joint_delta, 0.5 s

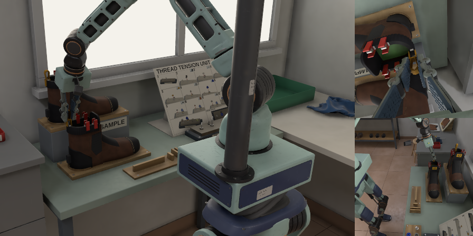R joints -24 38 6 95 -26 31 46, 595 253 218, 36 1 -93, -4 100 -1, 16. Torso joints 432. Base. Camera -682 748 757, 74 -55 -38, -58 -81 3

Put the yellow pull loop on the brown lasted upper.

R490520487505492474514497 B500500500
